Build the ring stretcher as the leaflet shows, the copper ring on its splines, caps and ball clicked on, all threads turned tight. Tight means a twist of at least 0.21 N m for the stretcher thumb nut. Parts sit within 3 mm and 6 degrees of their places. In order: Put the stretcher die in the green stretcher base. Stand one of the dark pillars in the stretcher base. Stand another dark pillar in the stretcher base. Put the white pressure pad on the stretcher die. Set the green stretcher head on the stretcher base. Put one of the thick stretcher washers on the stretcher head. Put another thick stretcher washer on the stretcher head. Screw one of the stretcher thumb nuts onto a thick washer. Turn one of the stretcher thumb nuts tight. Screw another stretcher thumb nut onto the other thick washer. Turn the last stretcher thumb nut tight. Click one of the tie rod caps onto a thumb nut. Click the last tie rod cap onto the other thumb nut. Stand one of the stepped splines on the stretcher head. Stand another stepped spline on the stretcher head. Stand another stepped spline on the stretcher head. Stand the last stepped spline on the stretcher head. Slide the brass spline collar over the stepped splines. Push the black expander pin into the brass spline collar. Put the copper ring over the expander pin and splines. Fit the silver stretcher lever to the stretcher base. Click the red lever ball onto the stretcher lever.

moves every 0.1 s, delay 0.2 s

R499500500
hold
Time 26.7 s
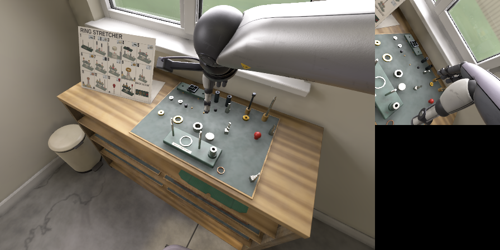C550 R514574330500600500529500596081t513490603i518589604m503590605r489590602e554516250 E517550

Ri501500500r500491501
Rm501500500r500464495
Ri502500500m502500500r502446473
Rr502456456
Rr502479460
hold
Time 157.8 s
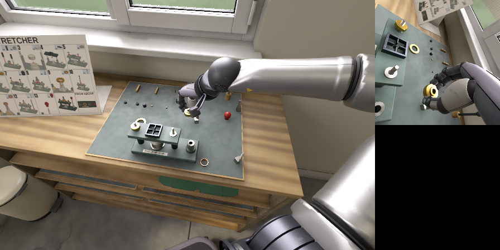C551 R498603340500600501430500571022t513522605i520556605m505556605r491536547e580544288 E480551

R477502473499483500500
R485502483500489500500
hold
hold
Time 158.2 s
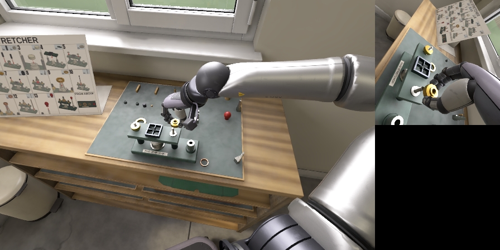C551 R489602329500600500415500553022t513522605i520556605m505556605r491536547e578545291 E480551

hold
hold
R498500500t499510497
R498500500500500499500
R498503500
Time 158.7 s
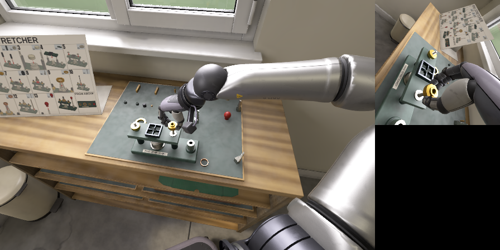C551 R488603328500600500413500550022t513522605i520556605m505556605r491536547e577545291 E480551

R498506500
R499506500501500499500
hold
R499501499
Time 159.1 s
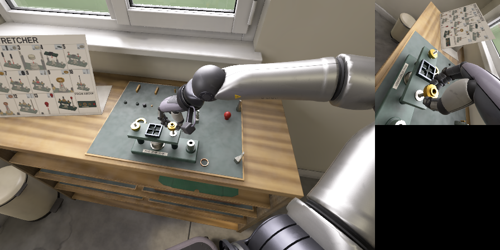C551 R488604328501600500413501550021t512522604i519555605m505556605r491536547e576544292 E480551

hold
hold
hold
R500504500t501511498
R500509500499500501500m500494498
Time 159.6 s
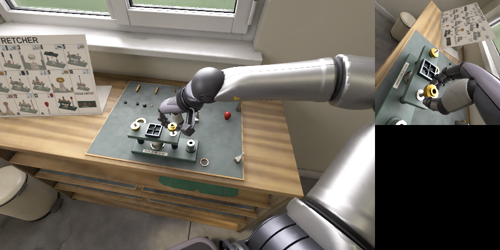C551 R488605328502600501413501550021t512522604i519555605m505556605r491536547e576544292 E480551

R500513500
R500513500499503502500
R500509500500517501500
R499505499500533500500e487486500
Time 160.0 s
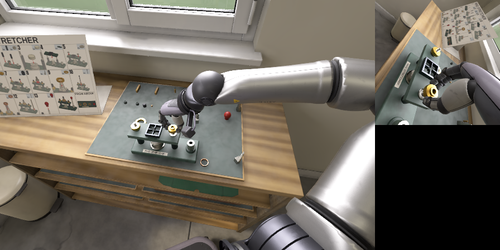C551 R488608328501600500413501550021t512522605i519556605m506556605r491536547e576545293 E480551

R499502499500548500500e480484504
R499500500501561500500
R499499501501569501500
R499498500502574501500
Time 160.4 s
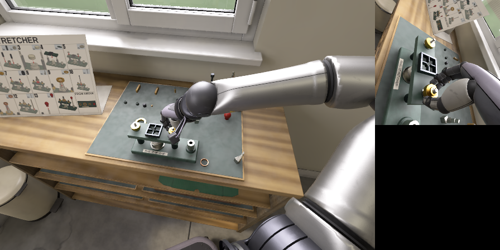C551 R488610328501600499436502577021t513522605i520556605m506556605r491536547e573542293 E480551

R499498500502575501500
R499499500502576500500
R499499500502576500500
R499499499501576499500
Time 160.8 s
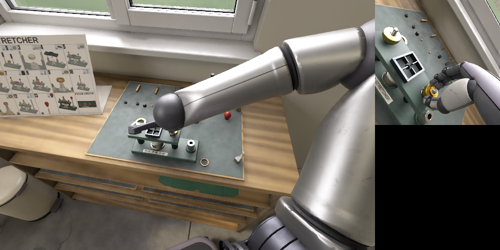C551 R488610328500600499509501600021t513522605i520556605m506556605r491536547e556532296 E480551

R499499499501576499500
R499499499500575499500t501512497
R499500499500575500500
R499500499500575500500
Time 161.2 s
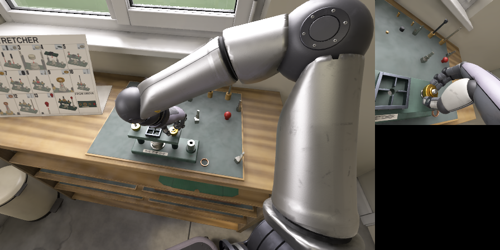C551 R488610328500600500579500561021t513521605i519555605m506556605r491536547e536529298 E480551

R499500499500575499500
R499499499500575499500
R499499499500575499500e501521515
R499499499500575500500
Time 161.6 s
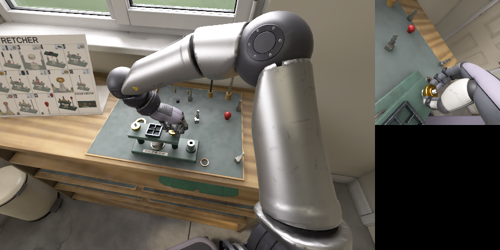C551 R488610328499600500599501483021t513522605i519555605m506556605r491536547e525534301 E480551

R499499499500575500500e523517514
R499499499500575500500e539520516
R499499499500575499500e555526516
R500499499499576500500e567531513
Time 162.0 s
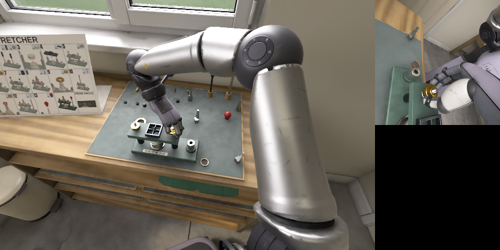C551 R488610328499600501555501417021t513522605i520556605m506556605r491536547e527540305 E480551

R500499499499576500500e573535507
R500499499499576500500e573528496
R500498499499576500500
R499498499499576500500t499511497
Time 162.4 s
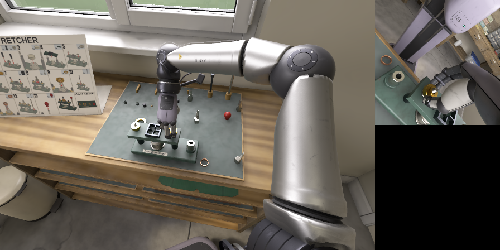C551 R488610328500600501477501403021t514522605i520556605m506556605r491536547e546548310 E480551

R499498499500576500500
R499499499500576501500
R499498499500567502500
R498498499500546502500
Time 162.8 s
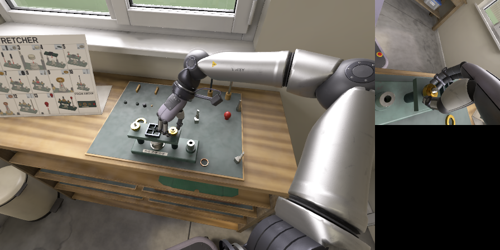C551 R488610328502600501413502451021t513522605i520556605m506556605r491536547e565551304 E480551

hold
hold
hold
hold
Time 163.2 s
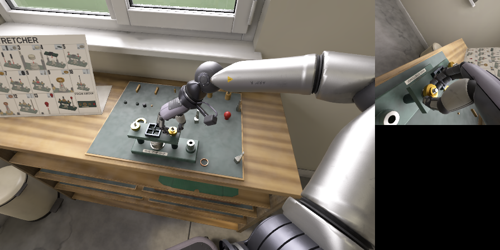C551 R488610328500600500400500499021t513522605i520556605m506556605r491536547e572545296 E480551

R499499499500500500500
hold
Rt500507498i500497499m500496498
R500500500500499500500t500501500i500499500m500499500
Rt500499500i500501500m500501500
R500500500500498500500t500498500i500503500m500503500
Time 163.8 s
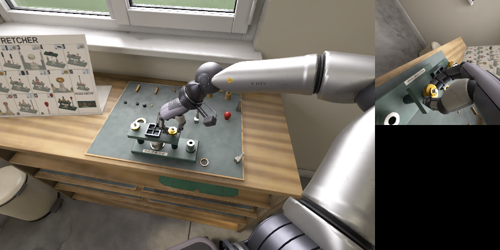C551 R488610328500600500400500500022t513522604i520556605m506556605r491536547e572545295 E480551

R499499499500490500500t500497500i500504500m500504500
R499499499500469500500t500497500i500504500
R499500499500448500500r500499503
R499500500500434500500m500501500r500498505
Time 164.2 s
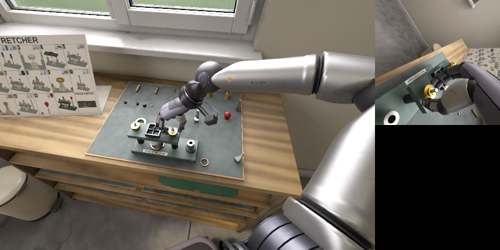C551 R488610328500600500400500494028t513519605i520559605m506560605r491536547e573545296 E480551

R499500500499427500500r501498506
R498499499499425501500
R498499498499424501500r500500503
R498499498499425501500r500500502
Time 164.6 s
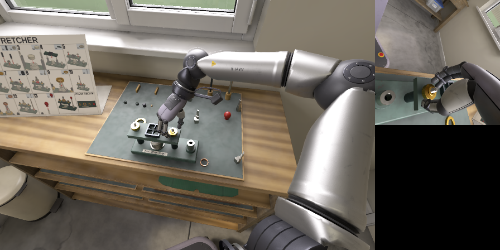C551 R488610328501600501426501432031t513517605i520561605m506561605r492534553e565552304 E480551

R499499499499425500500
R499499499499425499500r500500501
R499499499500424499500
R499499499500424499500e460489498
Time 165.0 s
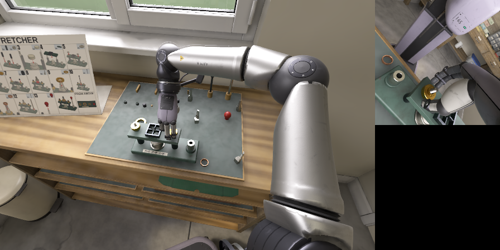C551 R488610328499600500499500400031t513517605i520561605m506561605r492534555e548554312 E480551

R499499498500425499500e464473489
R499499498500425499500e466458479
R500498499500425499500e474452473
R501499499500425499500
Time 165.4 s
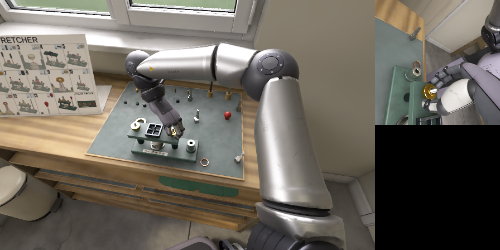C551 R488610328499600500573501431031t513517605i520561605m506561605r492534555e534552312 E480551

R502499500500425499500
R501499499500425499500
R500499499500424499500
R499499499500424500500
